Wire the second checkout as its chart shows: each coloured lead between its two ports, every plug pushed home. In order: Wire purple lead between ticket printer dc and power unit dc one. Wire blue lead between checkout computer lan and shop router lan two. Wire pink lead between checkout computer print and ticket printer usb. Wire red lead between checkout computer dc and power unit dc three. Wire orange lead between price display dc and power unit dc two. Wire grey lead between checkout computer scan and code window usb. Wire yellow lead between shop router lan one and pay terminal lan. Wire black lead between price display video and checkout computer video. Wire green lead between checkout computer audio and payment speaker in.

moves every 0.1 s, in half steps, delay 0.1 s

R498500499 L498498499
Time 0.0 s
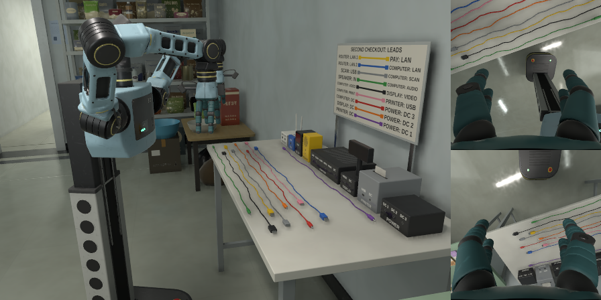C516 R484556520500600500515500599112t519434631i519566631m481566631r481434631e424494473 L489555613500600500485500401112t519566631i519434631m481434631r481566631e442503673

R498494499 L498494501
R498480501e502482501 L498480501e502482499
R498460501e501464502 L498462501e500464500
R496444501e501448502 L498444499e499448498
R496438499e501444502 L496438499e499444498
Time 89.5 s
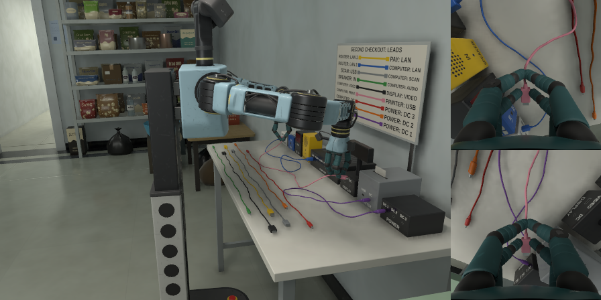C516 R591606536497600503570500571000t519498631i519507632m481513631r481487631e549539473 L567611675499600496403500523000t518503631i519494632m481487630r481513630e494541693

R501524496502462499500 L515500382500550500500e557518480
R500524494500462500500 L517500381500548500500e563524474
R502524493500462500500 L517502381499548498500e563522472
R502522493500462500500 L517502383498548499500
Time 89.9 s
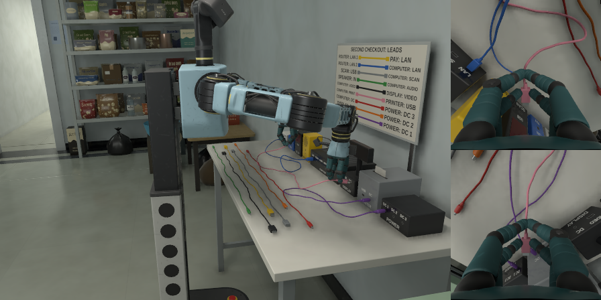C516 R592610535496600502552500585000t519498631i519507632m481513631r481487631e549541474 L570612655497600497413499550000t518503631i519494632m481487630r481513630e503544690

R502522493500462500500 L515502384498550501500
R500522494499462498500 L515500384498550501500
R500524494499460498500 L517502383500550500500
R501524496500460500500 L518502385499548498500
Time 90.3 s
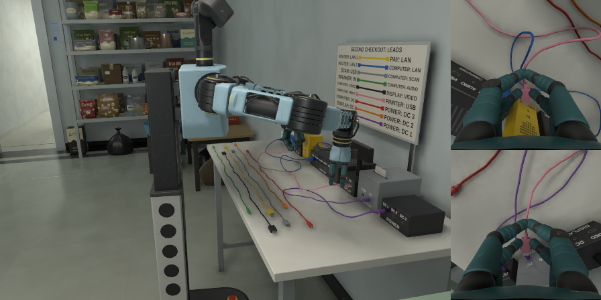C516 R592614535495600501532500595000t519498631i519507632m481513631r481487631e549542475 L573612636496600497431500572000t518503631i519494632m481487630r481513630e514548683

R503524495500460500500 L518504385500548500500
R503522495500462500500 L520508386500548500500
R503522495500462500500 L521516390500550500500
R502522493500462500500 L523532396498550499500e561516421
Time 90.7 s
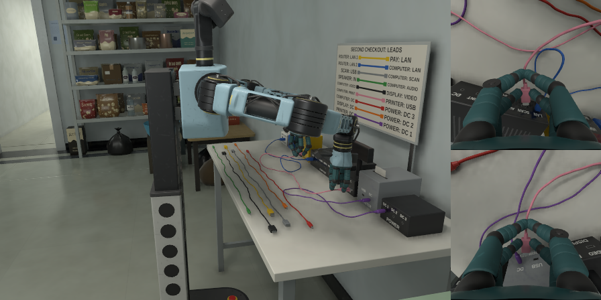C516 R593618534495600500509500600000t519498631i519507632m481513631r481487631e549544476 L577613617495600499453499589000t518503631i519494632m481487630r481513630e526552673

R502524493499462498500 L526548406498546499500
R503530495499470498500 L524560423498534499500
R504532499499478498500e506506515 L521562440
R504526499500488500500e506506515 L513546463
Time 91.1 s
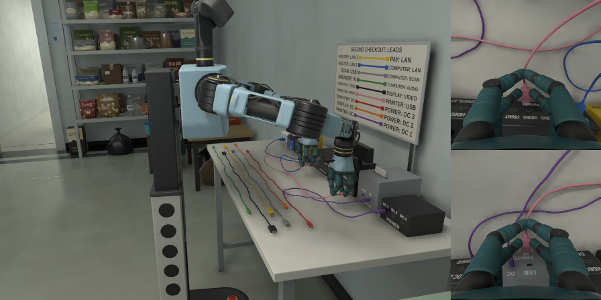C516 R594623533495600499488500599000t519498630i519507632m481513631r481487631e550546477 L581620600494600499478500598000t518503631i519494632m481487630r481513630e536555660

hold
hold
hold
L496500501499500498500
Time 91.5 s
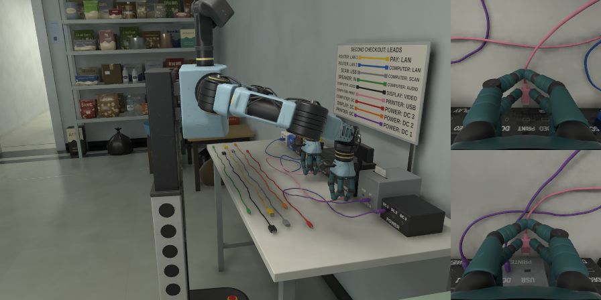C516 R595626532495600499482500598000t519498630i519507632m481513631r481487631e550546478 L583626596495600499482500598000t518502631i519493632m481487630r481513630e537557654

L498500501
hold
Lt501470477
R499498502 L499500502
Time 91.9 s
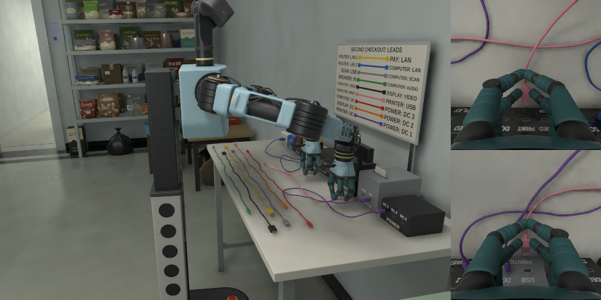C516 R595626532495600499482500598000t519498630i519507632m481513631r481487631e550546478 L583626596495600499482500598000t518502631i519493632m481487630r481513630e537557655

hold
hold
Lt500470477
hold
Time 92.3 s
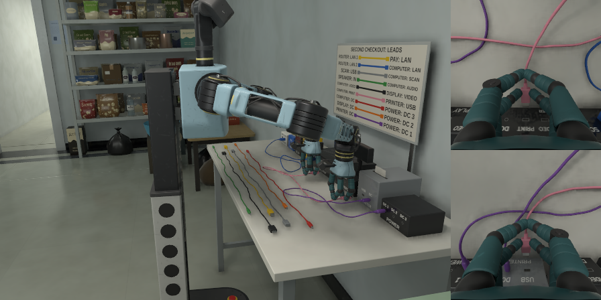C516 R595626533495600499483500598000t519498630i519507632m481513631r481487631e550546478 L583626596495600499482500598000t519502631i519493632m481487630r481513630e537557655

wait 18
R518498505500498500500 L518498505
R538496510 L538498510
R549496513 L549498511500502500500
R547498512 L544500510
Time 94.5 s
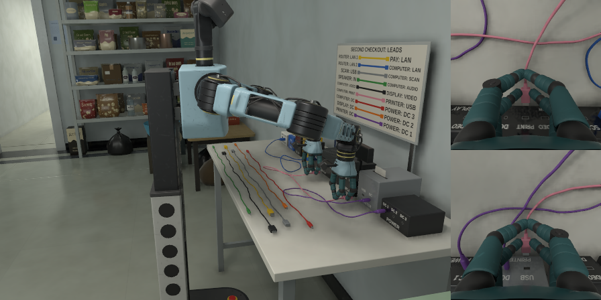C516 R597626533495600499482500598000t519498630i519507632m481513631r481487631e551547480 L586626597495600499482500598000t518502631i519493632m481487630r481513630e538557653

R534498509 L534498509
R522496506 L524498506
R516496504 L518496503
R515498502 L515498502
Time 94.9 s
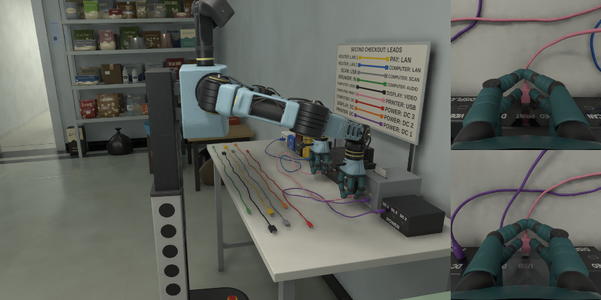C516 R604626535495600499482500598000t519498630i519507632m481513631r481487631e553547486 L592626598495600499482500598000t518502631i519493632m481487630r481513630e540557650

hold
hold
hold
hold
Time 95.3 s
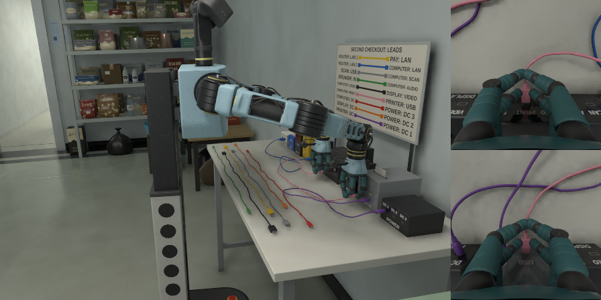C516 R606626535495600499482500598000t519498630i519507632m481513631r481487631e554548488 L594626598495600499482500598000t518502631i519493632m481487630r481513630e540557648

hold
hold
R511498503 L509498504
R516498504 L516498506
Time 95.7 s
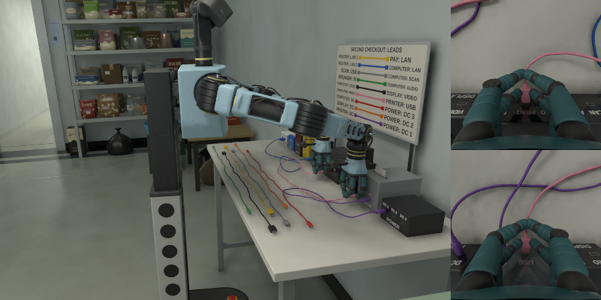C516 R606626535495600499482500598000t519498630i519507632m481513631r481487631e554548488 L594626598495600499482500598000t518502631i519493632m481487630r481513630e540557648

R522498504 L521498507
R524498506 L522500506
R526498505 L524500506
R524500506 L525502508
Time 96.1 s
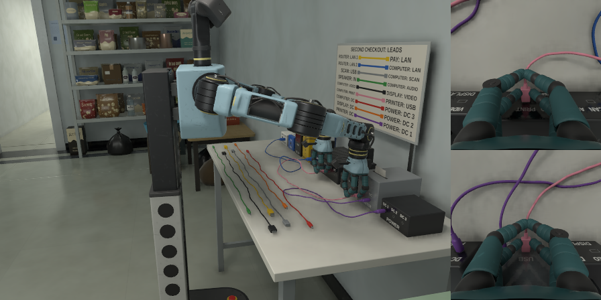C516 R608625535495600499482500598000t519498630i519507632m481513631r481487631e554548490 L596625598495600499483500598000t518502631i519493632m481487630r481513630e541556647

L520500505
R520500505501500498500
hold
hold
R507500502 L507502502
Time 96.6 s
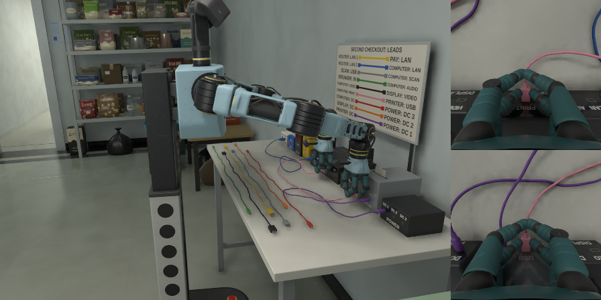C516 R608625536495600499481500598000t519498630i519507632m481513631r481487631e555549492 L596625598494600499483500598000t519502631i519493632m481487630r481513630e541556645

R496500501 L496502501
R494500502 L494502502
R496500501
hold
